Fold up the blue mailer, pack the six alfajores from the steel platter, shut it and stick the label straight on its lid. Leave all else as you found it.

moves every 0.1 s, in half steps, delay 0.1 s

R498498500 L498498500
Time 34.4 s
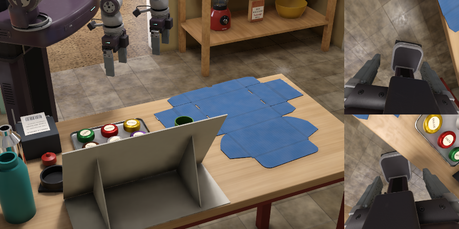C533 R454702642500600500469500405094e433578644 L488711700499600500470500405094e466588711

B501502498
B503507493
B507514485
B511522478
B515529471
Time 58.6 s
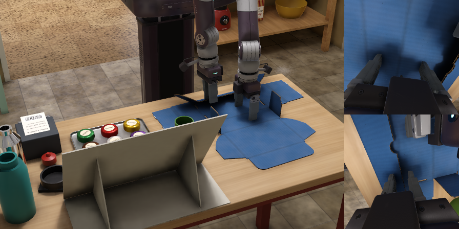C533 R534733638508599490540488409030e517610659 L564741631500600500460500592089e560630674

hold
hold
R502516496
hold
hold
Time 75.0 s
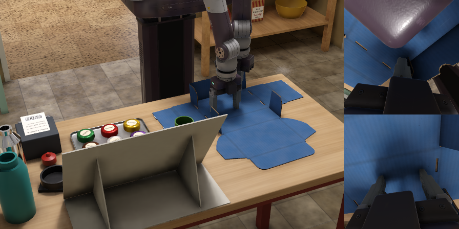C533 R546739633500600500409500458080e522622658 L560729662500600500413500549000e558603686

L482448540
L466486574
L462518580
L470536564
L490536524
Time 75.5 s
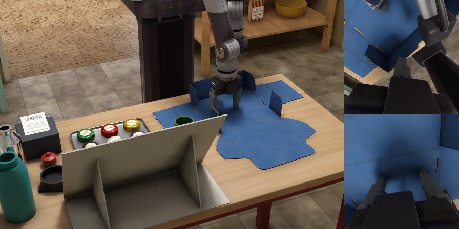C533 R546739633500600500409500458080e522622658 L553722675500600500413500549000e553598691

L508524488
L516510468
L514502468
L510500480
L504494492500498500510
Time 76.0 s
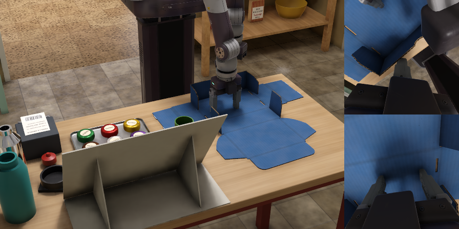C533 R546739633500600500409500458080e522622658 L555727672500600500413500549000e555601688

L504466502498494500506
L510440500496490500509
L526452478496478500500
L542482452496468500507
L548498440496466500500
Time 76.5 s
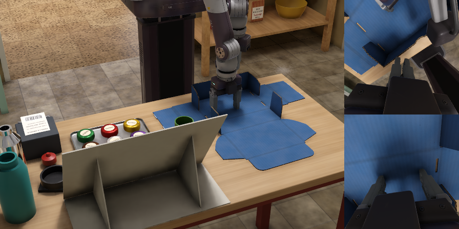C533 R546739633500600500409500458080e522622658 L559718668500600498408501538015e559595691

L548502438494466500506
L548500440494464500500
L548500440494464500506
L546500440494466500500
L546500438494466500506
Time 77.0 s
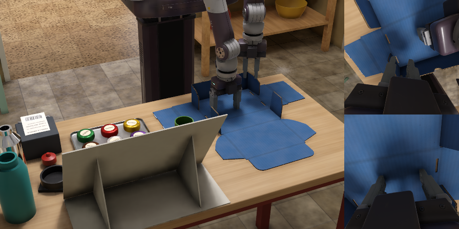C533 R546739633500600500409500458080e522622658 L572719652500600494400501506027e566600687

L546500438494466500500
L546500438492466502506
L546498440492466502500
L546500440492466504506
L546500440492466504500
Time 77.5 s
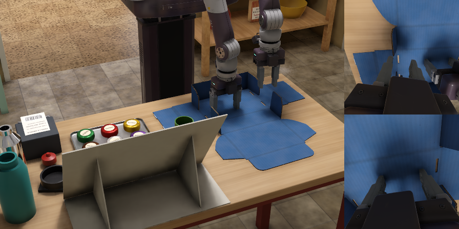C533 R546739633500600500409500458080e522622658 L584719635501599489403499475045e573608683

L542500442492468504500
L526500464494480502500
hold
hold
L498498502500500500500
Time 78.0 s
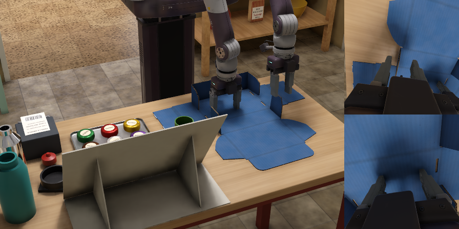C533 R546739633500600500409500458080e522622658 L592719625501599485410495457045e576613681

hold
hold
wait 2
L500528494500502500494
L500556490500504500500
L500566492500504500494
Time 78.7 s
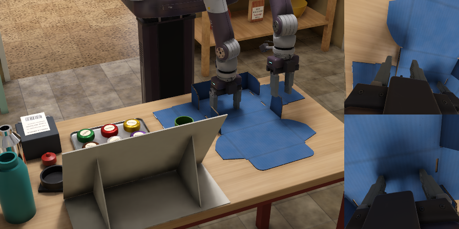C533 R546739633500600500409500458080e522622658 L592723625501599486410495458039e577619680

L500562494
L500558498498500500494
L500552500
L500530500498500498494
L500510500
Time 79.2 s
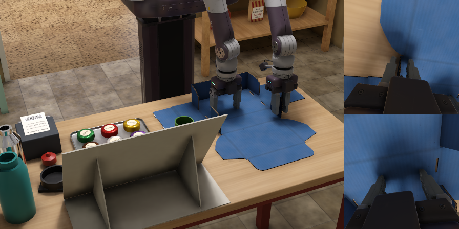C533 R546739633500600500409500458080e522622658 L592739624501599486409494459021e577631678

L498500500500500500497
L498500500500500500494
L500498500500500500494
L500498500500500500495
L500498500500500500496
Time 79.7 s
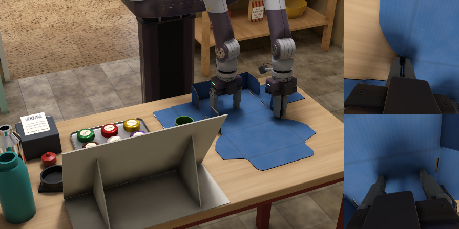C533 R546739633500600500409500458080e522622658 L592739624501599485409495459010e577631678

hold
L496500500500500500497
hold
hold
hold
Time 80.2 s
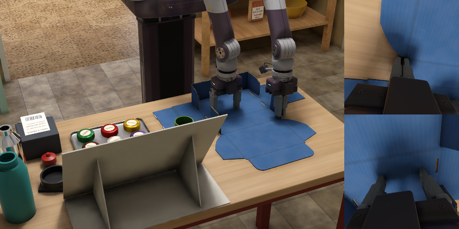C533 R546739633500600500409500458080e522622658 L592739624502599486409496459006e577631678

hold
L490484510508502506500
L484470522516504508500
L482462532518504508500
L478462538518504508500
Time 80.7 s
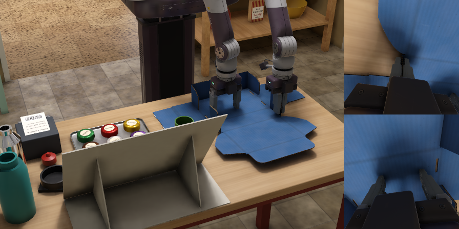C533 R546739633501600501409501458079e522621658 L591736627499600493408496460007e577628678

L476468542520504510500
L476474544520504508504
L474480546520506508500
L472488548520506508500
L474496546520504508500
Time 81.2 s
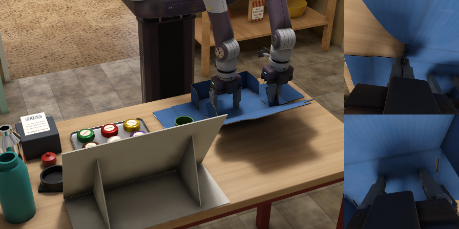C533 R546739633500600500410500457080e522622658 L586731638493599508408497462007e576622679

L474504546518504506500
L476514544514504502500
L478522540506504500500
L482528532492504494500
L486532524480504488500
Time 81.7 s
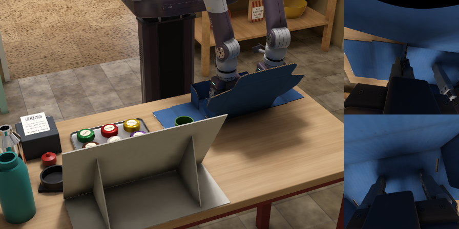C533 R546739633500600500410500457080e522622658 L582733647494599510408498462008e575619680

L490532518472504486500
L492530512474504488500
L494524506486502492500
hold
L496510500
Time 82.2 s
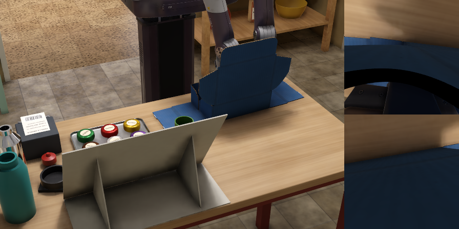C533 R546739633500600500410500457080e522622658 L581737650504600491407500463007e572616682

hold
L498512500500502500490
L500516496492502494500
L502520494486502492500
L500518494490502494500
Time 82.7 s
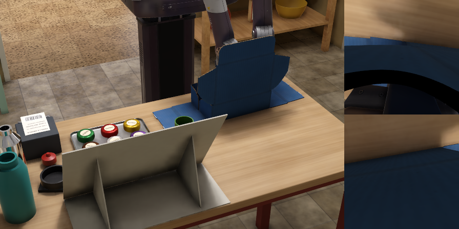C533 R546739633500600500409500458080e522622658 L581738650507598484407500463007e571616684

hold
hold
hold
hold
hold
R496472504
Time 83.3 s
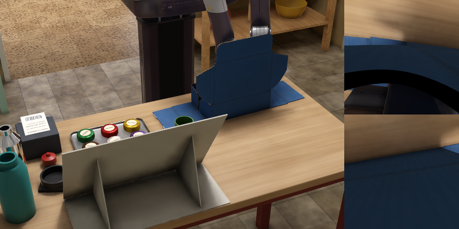C533 R546739633500600500409500458080e522622658 L581738650508598482407501463007e570617686

R494430504500500502477
R486404496 L498512502
R466406494500498500461
R444422482496498496500
R428442472492500494491
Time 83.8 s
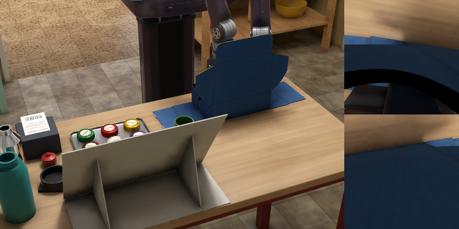C533 R539719631502600498409500458026e515602660 L581738648508598481407501463007e570618686

R416466466484500490500
R412484460474500486492
R410490458468500484500
R408492458466500488496
R408492456466500492500
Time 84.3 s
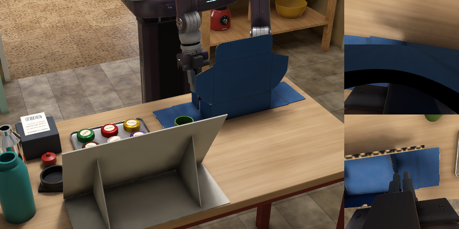C533 R516714622513596475410502457003e499593656 L581738648508598481407501463007e570618686

R408492454466502494495
R420498460478502486500
R430506466490502476500
R444512474500502468500
R456516480506502466500
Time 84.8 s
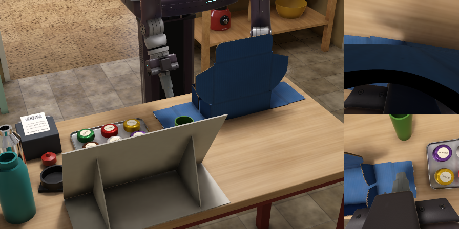C533 R495715612529587459410511459000e477597648 L581738648508598481407501463007e570617686

R464532482510500466500
R468554486512498468500
R482574496508500478500
R498584502504500490500
R504556504
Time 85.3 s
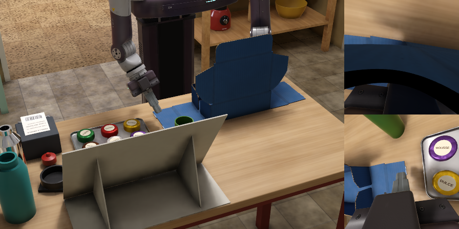C533 R488731608548581466415534460000e462616639 L581738648508598481407501463007e570617686

hold
R502500502
R502500502
R502500500500500500500
hold
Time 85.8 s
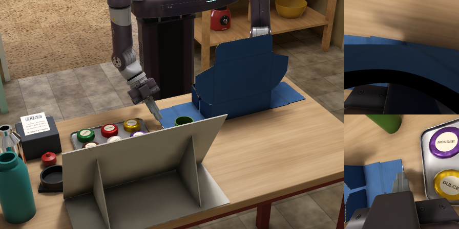C533 R489733609548581466415534460000e462618639 L581738648508598481407501463007e570617686

hold
hold
Le500510494
Re500500498 Le498516506
Re500500496 Le496520516
Re500500496 Le494524522
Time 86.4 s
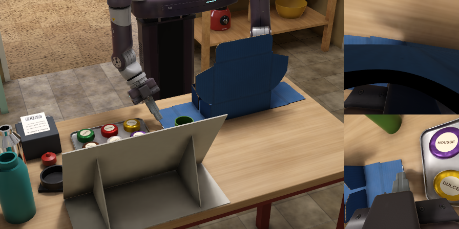C533 R489733609548581466415534460000e462618638 L581738648508598481407501463007e570619688

R500500502e500500496 Le494526524
R498500502e500500496 L498512504504502504500e496526522
R492500508500504500500 L496512504502502508500e506518512
R488500514500508500500 L498512504498502512500e516512504
R490500510 L500512506496502516500e520510504
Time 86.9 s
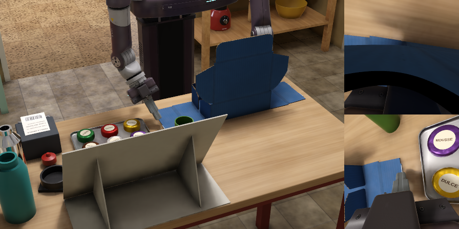C533 R487733610547581465414534463000e461618638 L581738648504598479407496464007e570621694

R496500504e496500500 L502510506498500518500e520516512
Re500498500 L502510506498500518500e518522520
R506496502 L500510504498500514500
R524484512 L498510504500500508500
R538470518498500504500 L498510504504500502500
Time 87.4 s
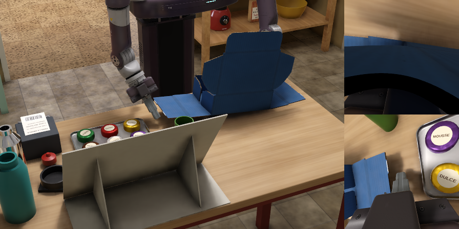C533 R488732612547581464413534463000e462617638 L581738648494597475408485464007e573623698

R538454516494500512500 L498512504506500494500
R534448514490500520500 L494512506510502488500
R536452514488500528500 L494512508512502486500
R540458518486500532500 L492512506508502486500
R546460522488500528500 L492512504506502492500
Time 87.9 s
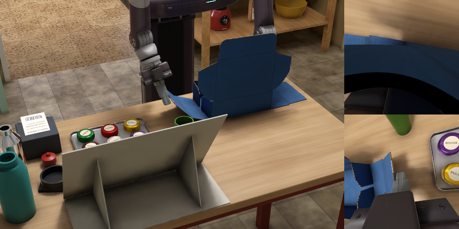C533 R498720615531585457409513462000e480602644 L582738648506598482407499463007e571619689

R554462528490500522500 L492512506502502496500
R564468530494500516500 L494510506
R568476530496498510510 L496510506
R570486530
R568498530500500502537
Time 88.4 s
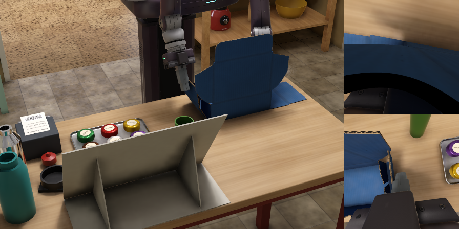C533 R515713623520586453408500461010e501594656 L581738648508598481407500463007e569619690

R560514528500500500500
R550528524500500500528
R534538516
R526540510500498498512
R516536508
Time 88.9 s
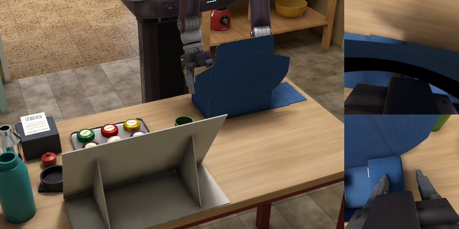C533 R527720628520586452408500461076e513601660 L581738648508598481407500463007e569619690

R512530508500500500493
R506528504
R500530502500500500491
R494532498
R490534496500498500489
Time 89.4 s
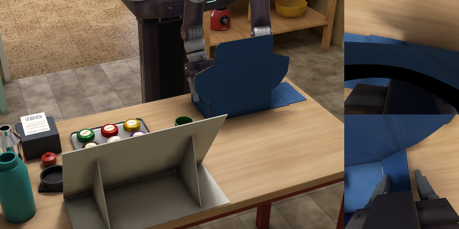C533 R529728629520586452408500461060e516609658 L581738648508598481407500463007e569619689

R488532496
R488528496
R492516498
R496504500
hold
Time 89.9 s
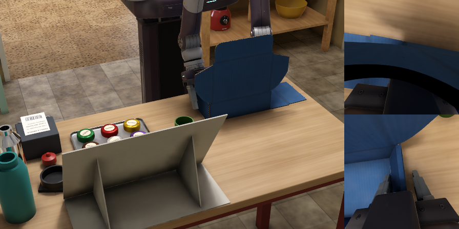C533 R527733628520586452408500461049e516615656 L581738648508598481407500463007e569619690

R498500502500500500487
hold
hold
hold
R496500500500500502464
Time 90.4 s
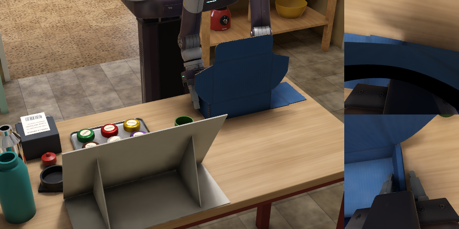C533 R527733628521585452408500461036e516615656 L581738648508598481407500463007e569619690

R492500498
R488500496
R490500498
R492498500
R494494500
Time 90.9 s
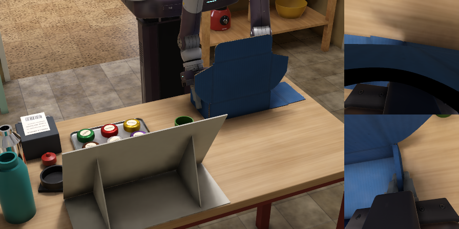C533 R526734627519586452408499462013e515615655 L581738648508598482407501464007e569619690

R494492502
R496490502
R496490502
R496490502
hold
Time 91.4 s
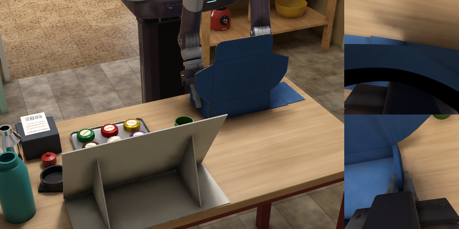C533 R525732627518586452407498462013e515614656 L581738648507598481407500464007e569619689

hold
R496498502502498496507
R496512502500498498500
R494524500500496502500
R494524500496498508500
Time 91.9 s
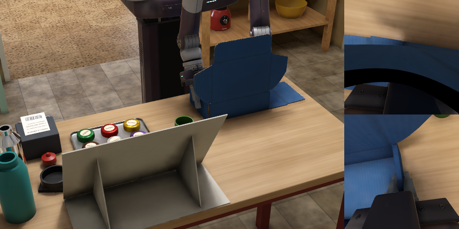C533 R525734627519586452408499462014e515615655 L581738648508598482406501465007e569619689

R492528498496498512507
R490530498496498514500
R488528498496500512507
R490526500
R492522500498500506507
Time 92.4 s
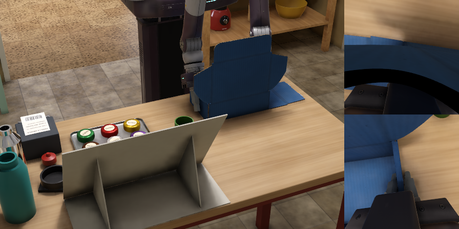C533 R525736627514586450408492461016e517618656 L581738648508598481406501465007e569619689

hold
R492518498
R492518498496500502490 L504510504502498502510
R496512500498500498500 L502508504502498504506
R498506500500500494500 L500504502500498506514
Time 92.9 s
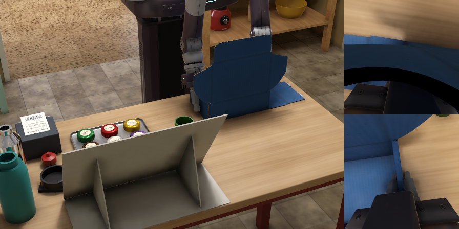C533 R525737627514586451408494462015e517618656 L581739649506598482406500465012e570620688

R500500502500498492493 L498492500
R502496502500498492493 L498484502500500502506
R500496502498498496494 L498464502500500500500
R500496502498498500494 L498442504502498500500
L496424510514496504500
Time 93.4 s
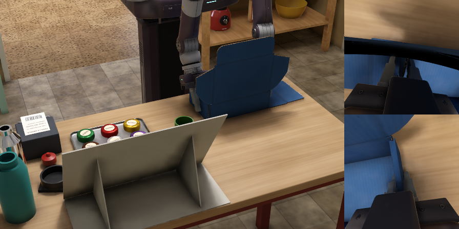C533 R525736627520586453408500461013e515618655 L581732649505598482407498464030e570613690

L498416516524496508492
L520428524512496504500
L548450532494496496492
L564472534478498488500
L570484534470498484494
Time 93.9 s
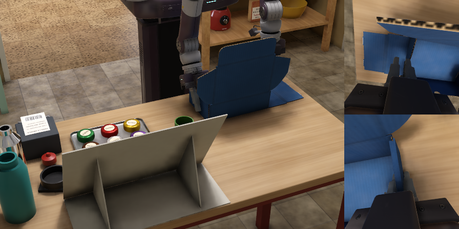C533 R525736627520586453408499461013e515617655 L589716655506598483408499461014e574599698

L568492532470498482500
L570494532470498480495
Re500502502 L574498532470498486500e550502526
L572502532472498498500
R500498500 L560508528474500514500
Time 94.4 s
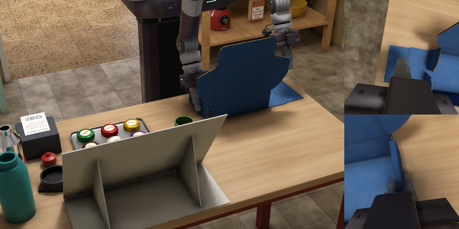C533 R525736627520586453408499461013e515617655 L608715663517589457408498460000e585598706

L550514524476500524500
L542530520480500530500
L536548518482500532500
L520572514488500524500
L504588506492500512500
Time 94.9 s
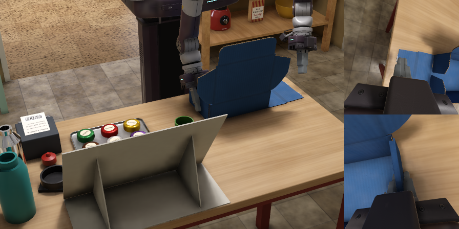C533 R525736627520586453408499461013e514617655 L618726667495582442413468462000e609611710

L496566502
L496524500500500500500
hold
L496498502
hold
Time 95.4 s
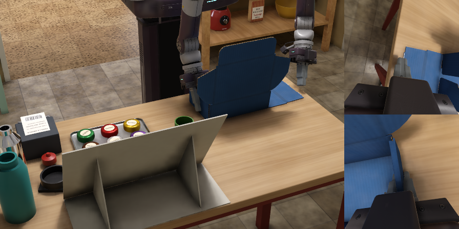C533 R525736627519586453408499461013e515617655 L618735667493581441414465463000e611620710

hold
hold
R496498500
hold
R496498500
hold
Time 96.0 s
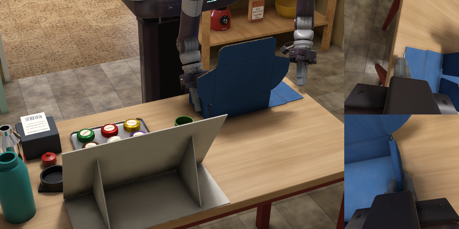C533 R525736627519586453408499461013e514617655 L618735667493581441414465463000e611620710

hold
R498498500498500500507
R496498500496500502500
R494506498496500508500
R492514498494500512500
R490516498492502512507
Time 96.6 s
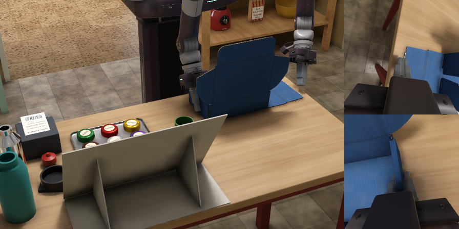C533 R524737627517587453408497460014e515618655 L618735668493581441414466463000e611620710

R490522498490502512500
R490522498492502510507
hold
R492522498494502504507
hold
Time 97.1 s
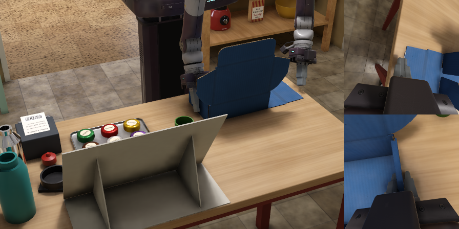C533 R524737627513586451409491460016e516618656 L618735668493581441414465463000e611620709

hold
hold
hold
hold
hold
